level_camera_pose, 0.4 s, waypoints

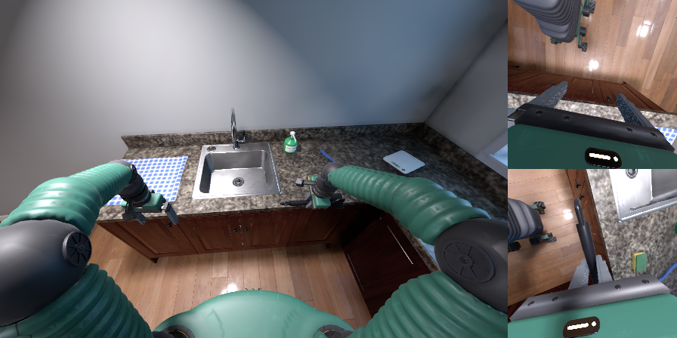R 231 608 390, 0 97 26, -2 -26 97, 18. L -356 591 302, 0 100 0, -100 0 0, 110. Base. Head 0 46. Camera 1740, 0 72 69, 100 0 0
R558652348500597526498474597018 L411648326500600500400500500110 B500500500 E500500

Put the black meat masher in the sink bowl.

R557652347500597526498474597000 L411648325500600500400500500110 B586577517 E501500
